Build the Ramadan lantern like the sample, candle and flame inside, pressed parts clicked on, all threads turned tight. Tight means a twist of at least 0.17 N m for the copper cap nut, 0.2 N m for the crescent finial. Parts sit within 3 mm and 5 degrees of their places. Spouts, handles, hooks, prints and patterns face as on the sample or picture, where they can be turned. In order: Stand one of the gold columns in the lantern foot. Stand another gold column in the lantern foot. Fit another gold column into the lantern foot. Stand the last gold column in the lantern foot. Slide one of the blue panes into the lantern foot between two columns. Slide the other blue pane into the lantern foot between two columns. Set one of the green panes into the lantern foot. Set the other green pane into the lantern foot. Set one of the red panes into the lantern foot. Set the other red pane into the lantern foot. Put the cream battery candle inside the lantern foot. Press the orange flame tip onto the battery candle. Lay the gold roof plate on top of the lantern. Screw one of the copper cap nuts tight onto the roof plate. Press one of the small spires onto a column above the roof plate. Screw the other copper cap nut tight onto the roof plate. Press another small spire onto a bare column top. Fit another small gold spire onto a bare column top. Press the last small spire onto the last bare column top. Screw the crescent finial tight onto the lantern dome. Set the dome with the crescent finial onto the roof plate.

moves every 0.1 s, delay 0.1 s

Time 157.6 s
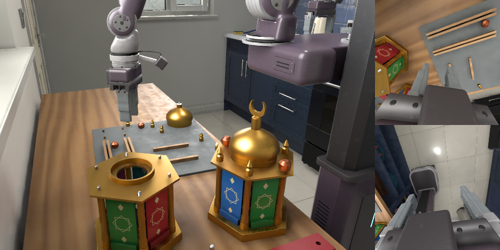C522 R625532556500600501592499539094e634423511 L462568434500600499517501599037e498451439

L497514553502490501500
L497517552502490501500
L498521551501490500500
L498522550501490500500
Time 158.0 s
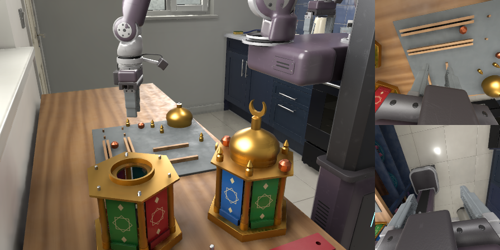C522 R625532556500600500592499539094e634423511 L461574456500600499501501600037e494455453

L498523550501490500500
L498523549501490501500
L497522549501490501500
L497522550502489500500
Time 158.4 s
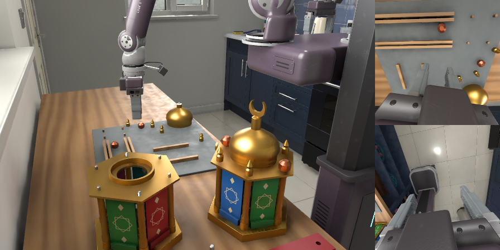C522 R625532556500600500592499539094e634423511 L459584477500600499487501599037e490464467

L498523550502489500500
L498523549501490501500
L498522547501491501500
L499519542501492501500
